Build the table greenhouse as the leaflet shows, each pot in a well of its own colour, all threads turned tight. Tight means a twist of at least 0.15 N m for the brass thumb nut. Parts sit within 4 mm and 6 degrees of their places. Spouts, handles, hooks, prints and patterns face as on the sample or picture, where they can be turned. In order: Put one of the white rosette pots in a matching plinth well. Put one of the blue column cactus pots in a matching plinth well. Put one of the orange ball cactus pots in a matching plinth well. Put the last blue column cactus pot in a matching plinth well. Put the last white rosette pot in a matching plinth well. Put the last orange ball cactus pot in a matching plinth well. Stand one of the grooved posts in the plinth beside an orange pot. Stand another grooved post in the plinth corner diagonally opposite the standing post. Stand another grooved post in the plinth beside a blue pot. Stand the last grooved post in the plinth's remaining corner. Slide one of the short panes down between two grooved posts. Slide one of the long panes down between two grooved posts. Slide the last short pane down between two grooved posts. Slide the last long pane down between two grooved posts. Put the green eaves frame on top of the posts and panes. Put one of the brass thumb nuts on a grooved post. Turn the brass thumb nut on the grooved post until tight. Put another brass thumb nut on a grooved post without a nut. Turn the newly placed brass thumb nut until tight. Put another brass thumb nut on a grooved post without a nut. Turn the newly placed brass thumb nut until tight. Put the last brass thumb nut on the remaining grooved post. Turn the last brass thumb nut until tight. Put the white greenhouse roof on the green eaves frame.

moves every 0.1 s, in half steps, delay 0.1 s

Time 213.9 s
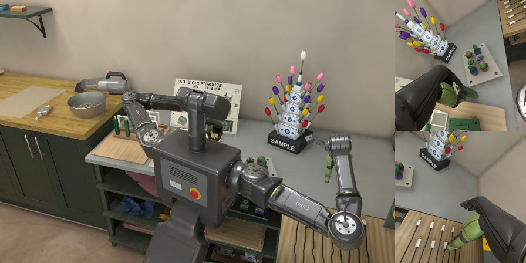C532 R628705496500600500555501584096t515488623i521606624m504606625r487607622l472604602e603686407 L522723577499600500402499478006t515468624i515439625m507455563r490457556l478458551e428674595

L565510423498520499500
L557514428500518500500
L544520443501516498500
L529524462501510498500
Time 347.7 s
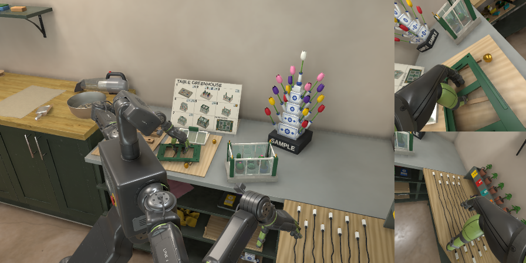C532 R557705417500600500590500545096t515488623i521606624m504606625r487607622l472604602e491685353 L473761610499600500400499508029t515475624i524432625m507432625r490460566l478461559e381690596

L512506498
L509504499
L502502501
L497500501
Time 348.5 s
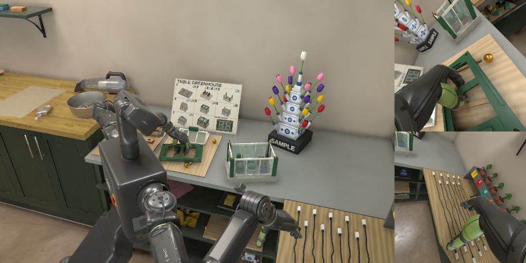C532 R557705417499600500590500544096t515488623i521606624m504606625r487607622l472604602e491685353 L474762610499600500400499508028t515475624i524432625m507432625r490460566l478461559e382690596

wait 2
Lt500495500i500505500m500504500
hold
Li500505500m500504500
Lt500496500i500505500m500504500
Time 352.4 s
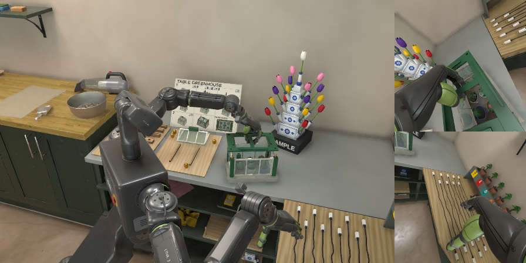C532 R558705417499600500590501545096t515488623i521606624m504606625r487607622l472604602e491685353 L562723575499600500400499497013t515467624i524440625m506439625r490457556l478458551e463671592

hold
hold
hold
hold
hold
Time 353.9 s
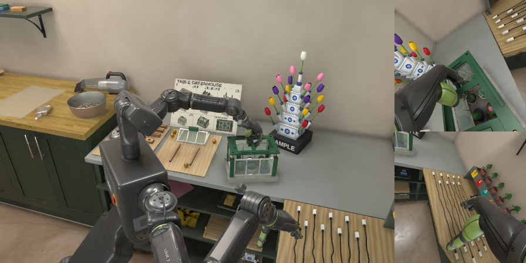C532 R558705417499600500590501544096t515488623i521606624m504606625r487607622l472604602e491685352 L563727575497600501400497495013t515467624i524440625m506439625r490457556l478458551e466673591

L497516501
L497512501
L497506501
hold
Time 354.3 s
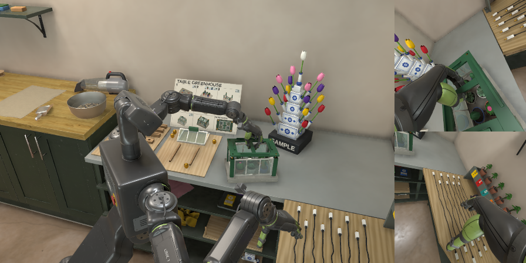C532 R558705417499600500590501545096t515488623i521606624m504606625r487607622l472604602e491685352 L563730575497600501400497495013t515467624i524440625m506439625r490457556l478458551e466675591

hold
L497502501
L497508501498500499500
L497512501
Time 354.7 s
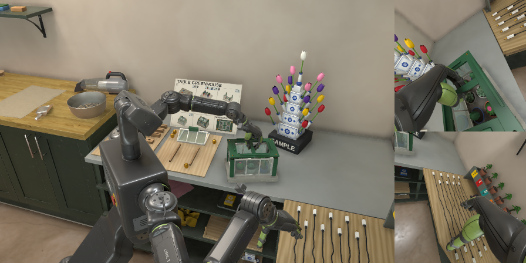C532 R558705417499600500590501545096t515488623i521606624m504606625r487607622l472604602e491685353 L563732575497600500400497495013t515467624i524440625m506439625r490457556l478458551e466676591

L497508501
L497504501
hold
hold
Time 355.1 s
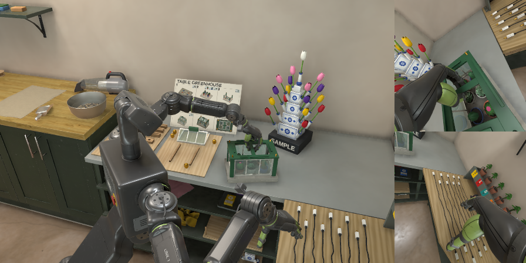C532 R558705417499600500590501544096t515488623i521606624m504606625r487607622l472604602e491685353 L563733575497600500400497495014t515468624i524439625m507439625r490457556l478458551e466677591

hold
Lt501493498i499504499m500503499
Lt500501500i500501500m500501500
Lt500502500i500498500m500498500
Lt500504500i500496500m500496500
Lt500508500i500491500m500491500r500501502l500501501
Lr500503503l501503503
Lt500504500r500502506l501501504
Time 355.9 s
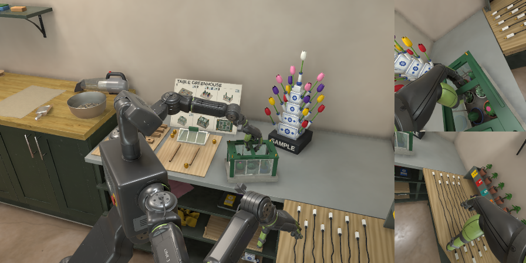C532 R558705417499600500590501544096t515488623i521606624m504606625r487607622l472604602e491685352 L563733575497600500400497495027t515474624i524433625m507432625r490458557l478459551e466677591

Lr500501504l501502504
Lr500500503l501501505
Lr500500502
L496490500r500500502l500499503
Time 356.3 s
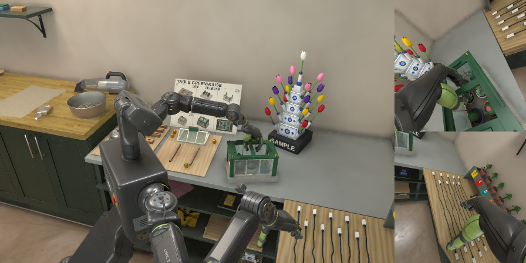C532 R558705417499600500590501544096t515488623i521606624m504606625r487607622l472604602e491685353 L563733575497600500400497495032t515477624i524430625m507430625r490460562l479461556e466677591

L495472502r500500502l500500502e496480498
L485454509r500500502
L471440518r500500502
L451444533
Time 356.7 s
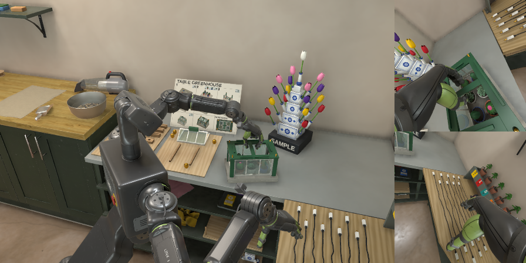C532 R558705417499600500590501545096t515488623i521606624m504606625r487607622l472604602e491685353 L561727577497600500400497495032t515477624i524430625m507430625r490460565l479461559e463672592

L431460549
L418482559
L416500560498502499500e420504535
L416510560
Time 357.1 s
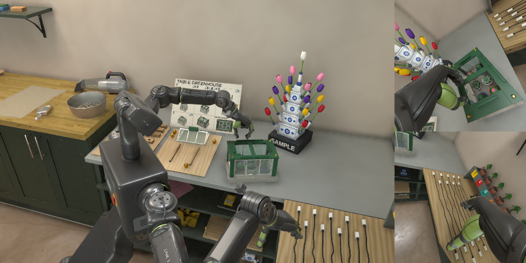C532 R558705417499600500590501545096t515488623i521606624m504606625r487607622l472604602e491685353 L549720585498600500400498495032t515477624i524430625m507429625r490460566l479461559e451671598

L418514559500502500500
L416516560
L417518558499502502500
L416518560
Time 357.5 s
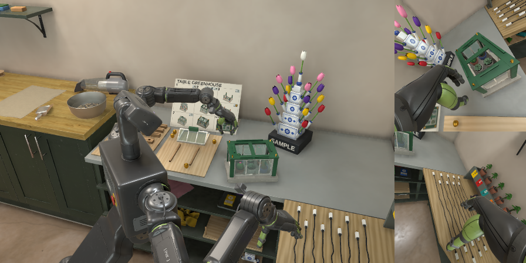C532 R558705417499600500590501545096t515488623i521606624m504606625r487607622l472604602e491685353 L531723598498600500400498496032t515477624i524430625m507429625r490460566l479461559e433675604

L416518560500502500500
L416516560
L415518562e424516496
L416518560e431514493
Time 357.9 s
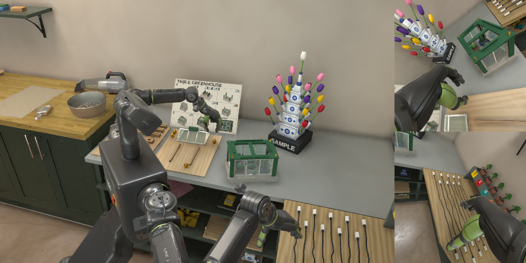C532 R558705417499600500590501545096t515488623i521606624m504606625r487607622l472604602e491685352 L511727613498600499400498497032t515477624i524430625m507429625r490460566l479461559e411681606

L416518560e433516489
L418518561500502500500
L415516562
L416518560
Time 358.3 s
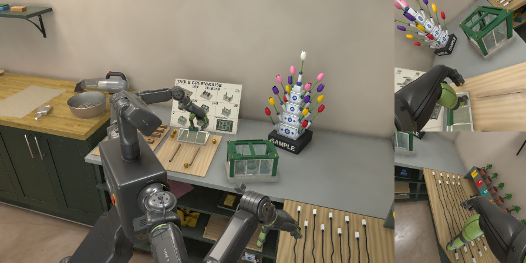C532 R558705417499600500590501544096t515488623i521606624m504606625r487607622l472604602e491685353 L495731624498600499400498498032t515477624i524430625m507429625r490460566l479461559e401684604

L418518559
L418520561502502501500
L418522559
L421528558501500498500
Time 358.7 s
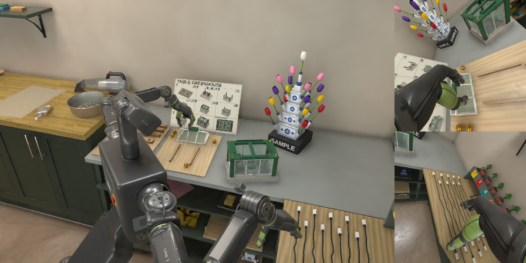C532 R558705417499600500590500545096t515488623i521606624m504606625r487607622l472604602e491685353 L475736639498600500400498499032t515477624i524430625m507429625r490460566l479461559e389687600

L424538557
L433552550
L452560536
L471558522502502501500
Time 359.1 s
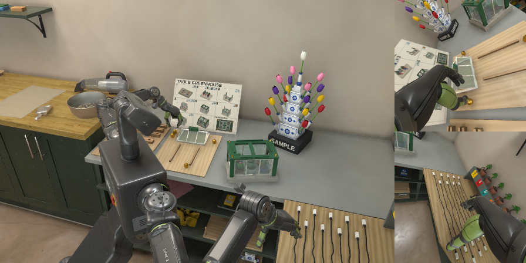C532 R557705417500600500590500545096t515488623i521606624m504606625r487607622l472604602e491685353 L460744649499600500400499499032t515477624i524430625m507429625r490460566l479461559e386688598

L486550512
L496534505
L500514500
hold
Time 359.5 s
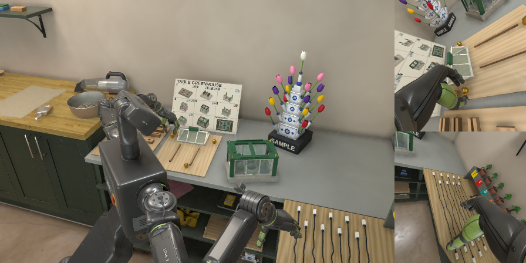C532 R557705417499600500590500544096t515488623i521606624m504606625r487607622l472604602e491685353 L456755653499600500400499500032t515477624i524430625m507429625r490460566l479461559e387689599

hold
hold
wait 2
L505498498
hold
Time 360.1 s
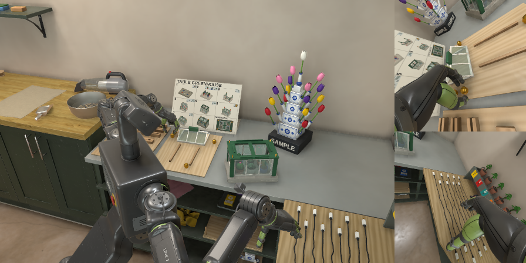C532 R557705417499600500590500545096t515488623i521606624m504606625r487607622l472604602e491685353 L456755652499600500400499499032t515477624i524430625m507429625r490460566l479461559e387689599

hold
L501500498
hold
L501498498
L500488500500490500500
L502476501498480499500
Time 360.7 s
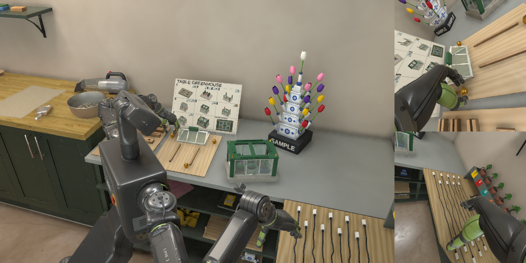C532 R557705417499600500590500545096t515488623i521606624m504606625r487607622l472604602e491685353 L456755652499600500400499499032t515477624i524430625m507429625r490460566l479461559e387689599

L502474501498470499500
L502480501500464500500
L500488500500462500500
L502490501500462500500
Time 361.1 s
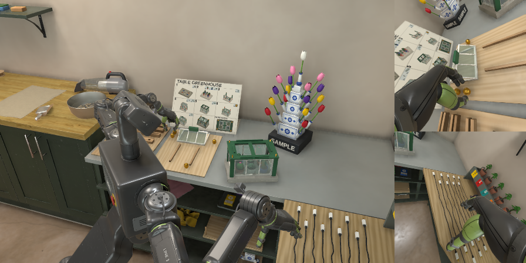C532 R557705417499600500590500545096t515488623i521606624m504606625r487607622l472604602e491685353 L456751652499600500403499475032t515477624i524430625m507429625r490460566l479461559e382689596

L502492501500462500500
L502494501500462500500e489504491
L502496501500462500500
L502496501500462500500
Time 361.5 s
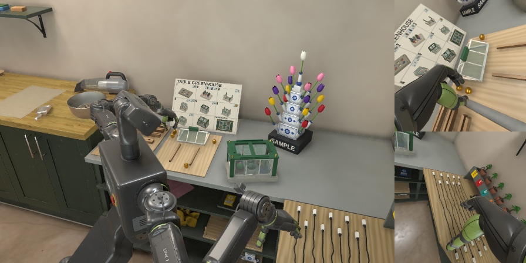C532 R557705417500600500590500545096t515488623i521606624m504606625r487607622l472604602e491685353 L456749653499600500412499452032t515477624i524430625m507429625r490460566l479461559e379689595

L502496501500462500500
L504496502500462500500
L502498501500462500500
L502498501500462500500
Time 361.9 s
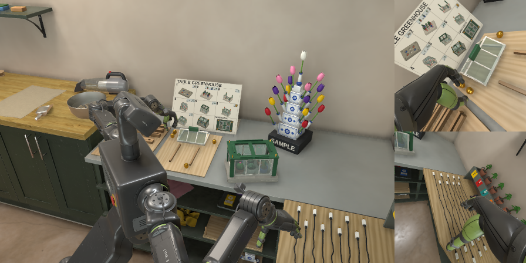C532 R557705417500600500590500545096t515488623i521606624m504606625r487607622l472604602e491685353 L457749653499600500431500427032t515477624i524430625m507429625r490460566l479461559e378688594

L504498502500462500500
L504498502500462500500
L502500501500462500500
L502500501500462500500
